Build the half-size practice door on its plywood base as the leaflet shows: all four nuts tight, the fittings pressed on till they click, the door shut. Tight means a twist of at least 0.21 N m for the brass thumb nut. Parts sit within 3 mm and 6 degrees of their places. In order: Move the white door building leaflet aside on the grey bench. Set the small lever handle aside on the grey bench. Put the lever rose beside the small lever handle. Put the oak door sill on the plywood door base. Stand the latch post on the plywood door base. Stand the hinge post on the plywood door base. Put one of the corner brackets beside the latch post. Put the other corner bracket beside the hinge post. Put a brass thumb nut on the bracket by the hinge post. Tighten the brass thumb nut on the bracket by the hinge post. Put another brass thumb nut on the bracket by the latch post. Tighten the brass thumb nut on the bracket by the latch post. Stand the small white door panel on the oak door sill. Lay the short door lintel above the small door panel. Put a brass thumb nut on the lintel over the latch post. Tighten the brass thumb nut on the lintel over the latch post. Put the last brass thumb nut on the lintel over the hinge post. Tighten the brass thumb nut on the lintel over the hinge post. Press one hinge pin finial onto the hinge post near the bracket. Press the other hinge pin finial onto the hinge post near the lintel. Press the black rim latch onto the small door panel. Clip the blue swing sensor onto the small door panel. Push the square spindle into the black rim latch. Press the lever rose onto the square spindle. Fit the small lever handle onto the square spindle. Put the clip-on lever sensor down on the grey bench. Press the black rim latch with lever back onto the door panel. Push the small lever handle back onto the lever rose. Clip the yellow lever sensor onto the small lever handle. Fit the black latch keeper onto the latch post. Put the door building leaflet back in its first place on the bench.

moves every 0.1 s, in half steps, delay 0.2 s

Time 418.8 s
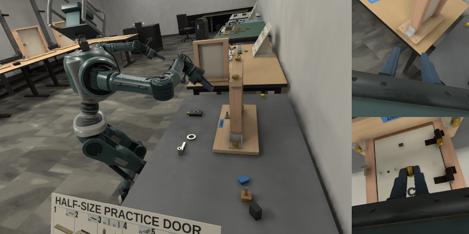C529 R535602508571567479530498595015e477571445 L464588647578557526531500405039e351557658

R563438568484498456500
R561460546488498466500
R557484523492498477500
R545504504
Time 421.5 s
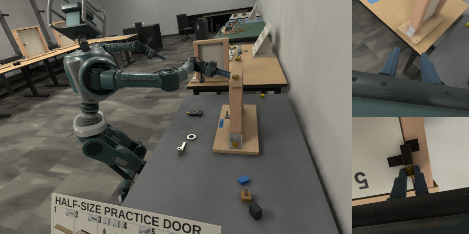C529 R560593522591532473529499596015e483572467 L464588647578557526531500405039e351557658

hold
hold
hold
R500502500
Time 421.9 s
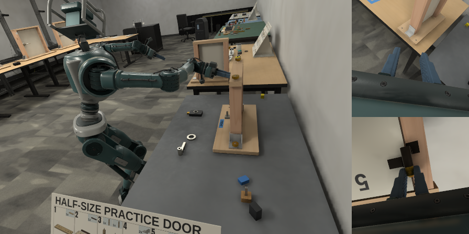C529 R560594523591531473529499596015e483573468 L464588647578557526531500405039e351557658

R500498500
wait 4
R500502500
R500504500
R502506500
hold
hold
R502506500500500500514
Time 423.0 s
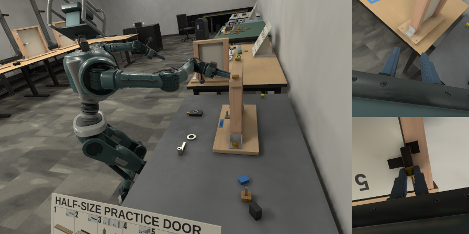C529 R560594523591531473529499596015e483573468 L464588647578557526531500405039e351557658

R502506500500500500512
hold
hold
hold
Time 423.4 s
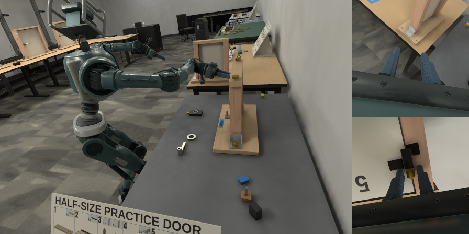C529 R561595522591531473529499596027e483573468 L464588647578557526531500405039e351557658

hold
R483494505e502488500
R463488510e502488498
R444486516
R431494522501500504513
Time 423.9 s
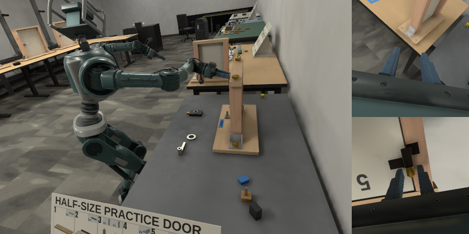C529 R558594523591531473529499596027e483572468 L464588647578557526531500405039e351557658

R424524528505502515500
R420560532509502529523
R422584532510502537500
R424592531510502537519
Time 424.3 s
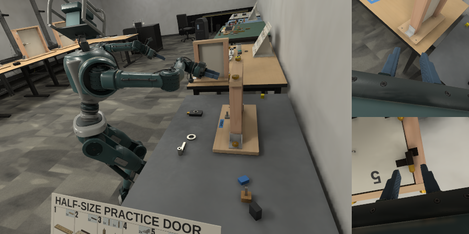C529 R543596528588539474529499596044e483572468 L464588647578557526531500405039e351557658

R427594533510502537500
R425594533510502537513
R424592531510502537500
R426590531510500537500
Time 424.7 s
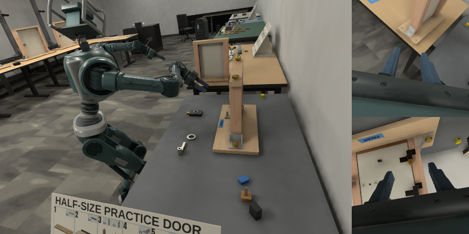C529 R527616535574563477530499595072e482581472 L464588647578557526531500405039e351557658

R434582530510500535500
R441570524509502529500
R457552520508502521500
R472534513505500515500
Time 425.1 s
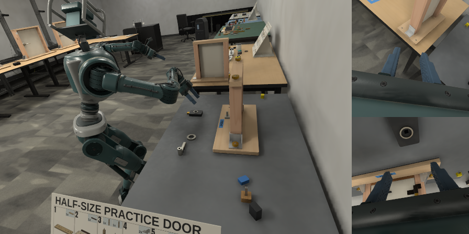C529 R512635542555582482531500595076e479590476 L464588647578557526531500405039e351557658

R485516507
R494506501
hold
hold
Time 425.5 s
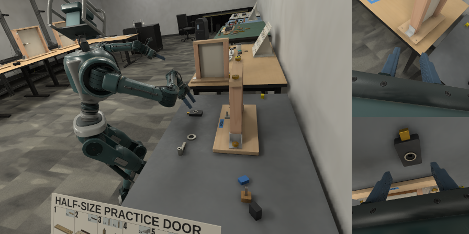C529 R506641544547587484531500595076e477595478 L464588647578557526531500405039e351557658

hold
hold
hold
R502500500
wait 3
R504510501
R506524501500502500500
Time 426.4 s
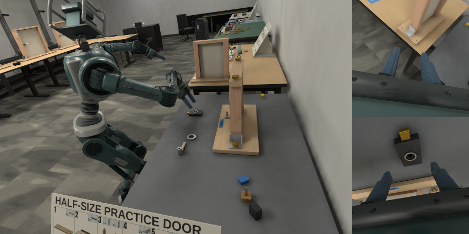C529 R507641544548587484531500595076e477595478 L464588647578557526531500405039e351557658

R508538501
R512542498502502500500
R512544498
R511540496
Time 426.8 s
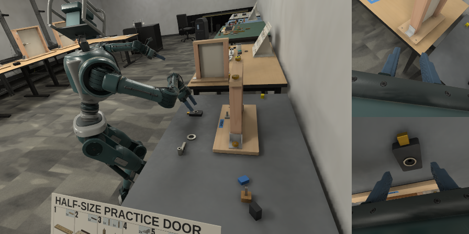C529 R508647544547587484532500595076e476596478 L464588647578557526531500405039e351557658

R508534497
R506526497
R502514500
hold
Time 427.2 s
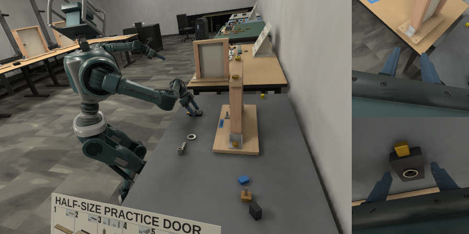C529 R510655544547587484533500594076e475599478 L464588647578557526531500405039e351557658

hold
R500500500500500500460
R500500500500500500460
R500500500500500500460
R500500500500500500460
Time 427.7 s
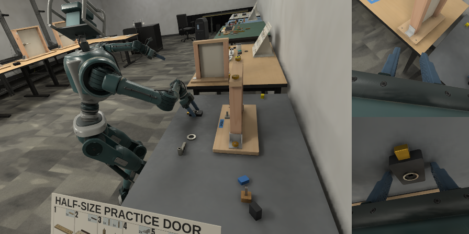C529 R511656544547587484533499595072e474600478 L464588647578557526531500405039e351557658

R500500500500500500460
R500500500500500500490
R500500500500500500490
R500500500500500500490
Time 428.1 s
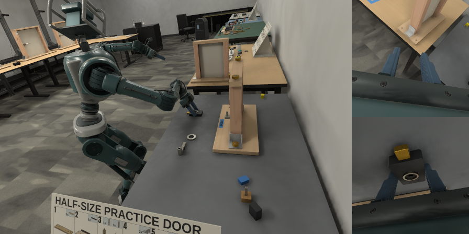C529 R511656544547587484533499595052e474600478 L464588647578557526531500405039e351557658

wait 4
R500484500
R500466500
R502446502
R502436502
R500444500e514470498
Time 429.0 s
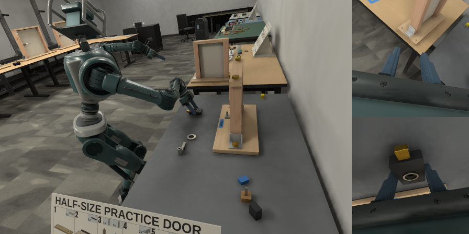C529 R511652544547587484533499595052e475599478 L464588647578557526531500405039e351557658

R500460500
R500480500
hold
hold
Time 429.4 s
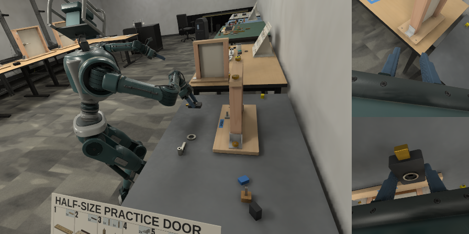C529 R511641544547587484533499595052e477593477 L464588647578557526531500405039e351557658

R512500486497496494500
R527502469494490489500
R546502449491484483500
R558502435488478478500
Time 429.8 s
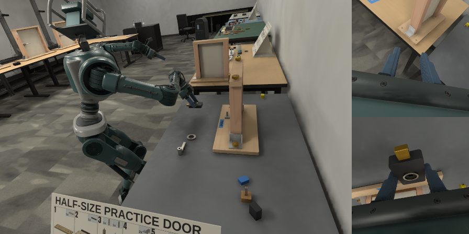C529 R513641542550585484531500595052e478593477 L464588647578557526531500405039e351557658

R565500420483474471500
R568496411478472467500
R566488403469468465500
R560478400459462464500
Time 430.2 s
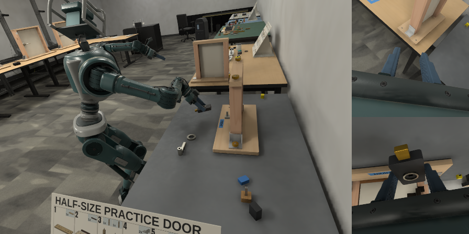C529 R525642527567572485515507599052e478590464 L464588647578557526531500405039e351557658

R549470398451460464500
R539460400446460461500
R526450404434456459500
R513442412424454460500
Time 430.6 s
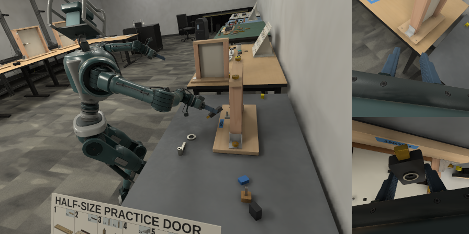C529 R537637505588547488493537593052e474584446 L464588647578557526531500405039e351557658

R500444429422456463500
R488448445425460466500
R479452461428462470500
R478456469430466472500
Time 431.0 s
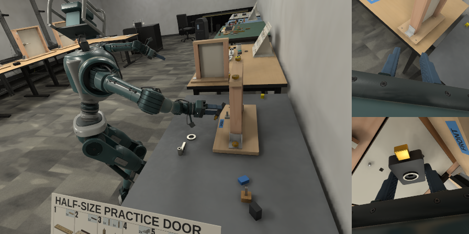C529 R539625488599517502485583554052e466577428 L464588647578557526531500405039e351557658

R491464473441472474500
R508474476455480477500
R521486482476490488500
R526494487
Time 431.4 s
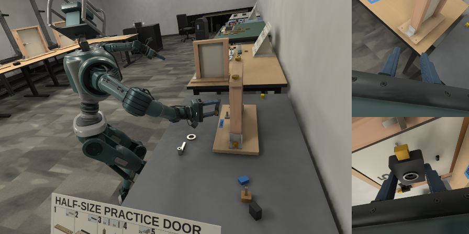C529 R536617481598502521496600507052e456571417 L464588647578557526531500405039e351557658

R519496495500500498500
hold
hold
hold
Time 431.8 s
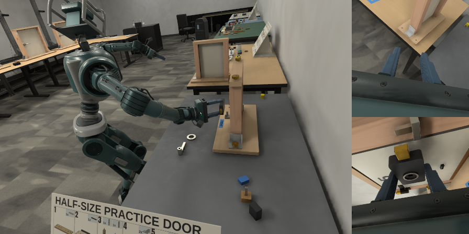C529 R541616479597500524500600500052e455570415 L464588647578557526531500405039e351557658

hold
R513496506e512494508
R524494512502498498500
R526494510
R521496504502500500500
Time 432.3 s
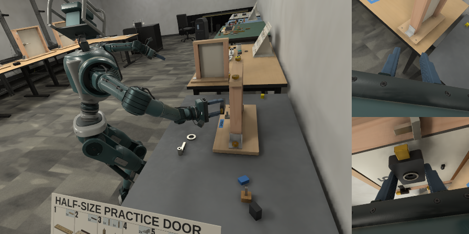C529 R542615480597499524500600501052e456569416 L464588647578557526531500405039e351557658

R512496500
hold
hold
hold
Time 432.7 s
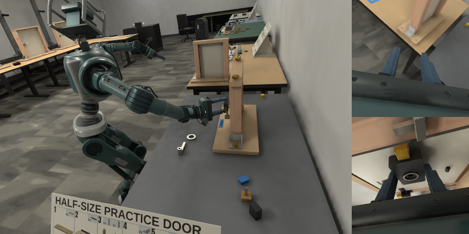C529 R546614480597499524501600502052e458570418 L464588647578557526531500405039e351557658

hold
R498500500
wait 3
R506500497
R510498496
R512498498
R512498498
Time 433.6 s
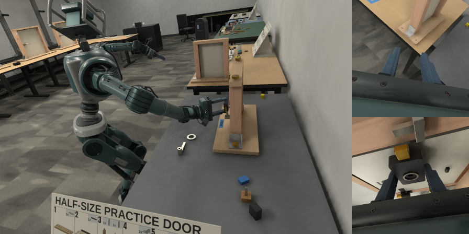C529 R547615480597499524501600502052e458570418 L464588647578557526531500405039e351557658

hold
hold
hold
R510498498
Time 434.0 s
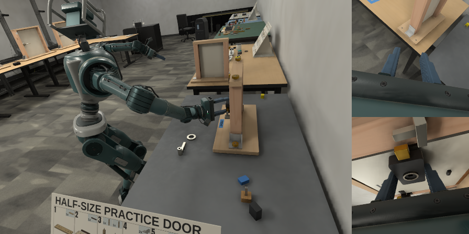C529 R548615480597499524501600502052e459570419 L464588647578557526531500405039e351557658

R518498497
R514498498
hold
R510500498
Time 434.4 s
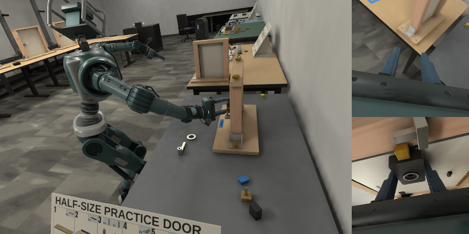C529 R549614479597499524501600502052e459570419 L464588647578557526531500405039e351557658

hold
R510500498500498498514
R510500498500498498510
hold
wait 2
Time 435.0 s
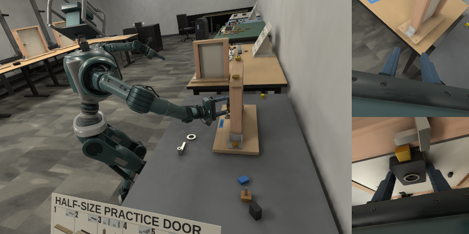C529 R550614479597499525501600502062e459570419 L464588647578557526531500405039e351557658

hold
R489502496
R472502489
R448504483500500500500
R435502477502502502503
R443504465514508512500
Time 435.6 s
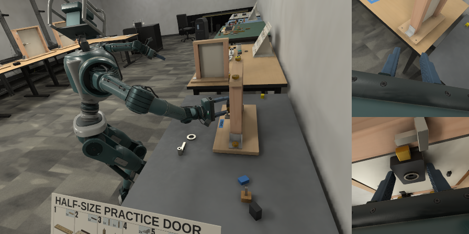C529 R547614478597499525501600501062e458570418 L464588647578557526531500405039e351557658

R457508453528512523496
R470508442538518530500
R475510437542524533500
R478510435546528533500
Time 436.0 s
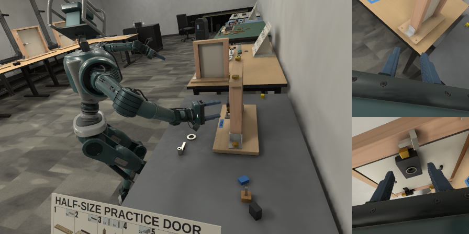C529 R536616471598505520493599512063e448567410 L464588647578557526531500405039e351557658

R478510433546530531500
R480510432544532529500
R480510432543536527500
R482512434543538525500
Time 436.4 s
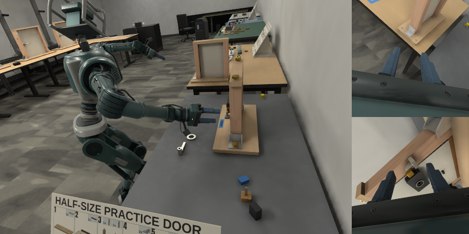C529 R530618457597524506476585547060e437564404 L464588647578557526531500405039e351557658

R485514436543540523500
R491516437540544521500e481500493
R495516438538546520500e489502496
R500518439536548518500e500502498
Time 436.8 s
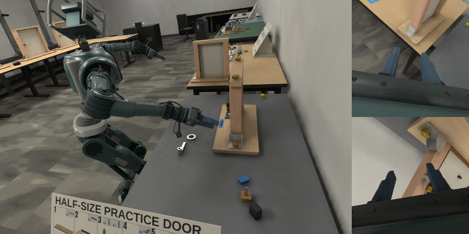C529 R527620443590543491479560577060e429561401 L464588647578557526531500405039e351557658

R502520443535550514500e509502505
R507522446533550513500e517504507
R511524445530552511500e526504508
R517524446528554509500
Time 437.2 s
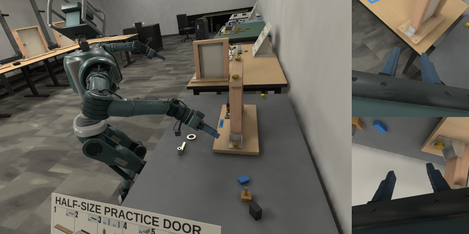C529 R526624430577559476504534594060e429562401 L464588647578557526531500405039e351557658

R522526450528556509500
R526526453523558506500
R531528454521558504500
R533528454519558503500
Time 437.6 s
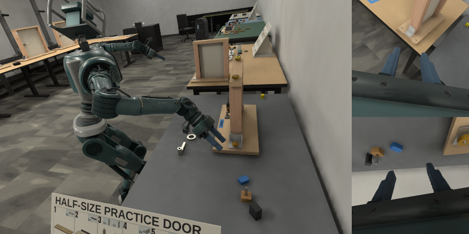C529 R530630418560571463540514591060e436563404 L464588647578557526531500405039e351557658

R533528454514560502500
R533528458513560502500
R534528460510558500500e573514556
R528522465506550499500e563510556
